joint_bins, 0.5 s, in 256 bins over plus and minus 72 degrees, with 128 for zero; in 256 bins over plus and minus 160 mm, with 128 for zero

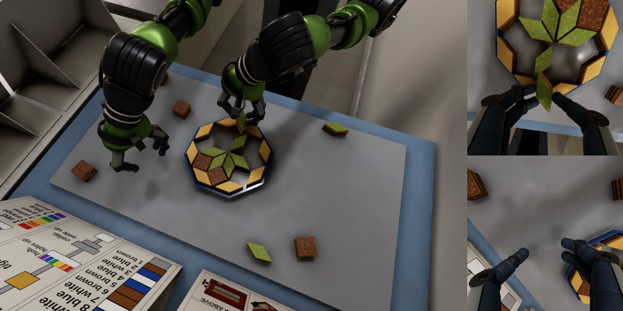R joints -10 19 87 -21 -72 -147, 637 -160 86, -1 0 -100, -93 38 1, 50, tips 0 -34 146, 12 33 147, -12 33 147. L joints -23 3 108 34 -89 125, 450 -3 89, 0 0 -100, 10 -99 0, 20, tips 0 19 145, 12 -21 146, -12 -16 147. Torso joints 735. Base. Camera 783 116 587, -41 -17 -90, -39 92 0

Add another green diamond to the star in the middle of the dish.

143 144 103 117 129 149 100 128 128 128 128 128 128 128 128 128 128 136 116 129 130 125 35 128 128 128 128 128 128 128 128 128 128 128 128 128
